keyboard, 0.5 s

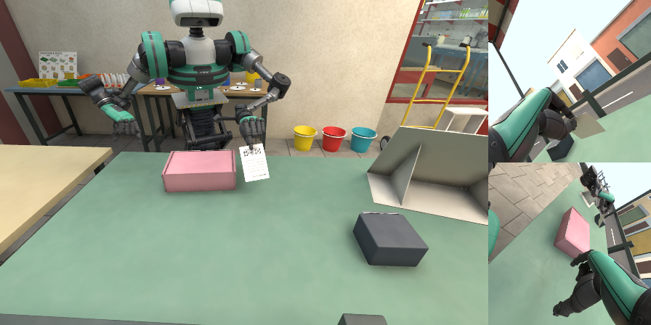R -448 382 771, -6 98 -20, 98 2 -18, 59, tips 15 -3 125, 15 97 125, 6 44 74, -10 40 66, -21 39 59. L 25 333 627, 18 59 -79, -12 81 58, 0, tips 15 -39 124, 17 -49 125, 6 -45 63, -10 -42 56, -22 -42 51. Base. Camera 1297, 0 53 85, 100 -1 0

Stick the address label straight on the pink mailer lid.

R> x1 B -34 -65 1.9
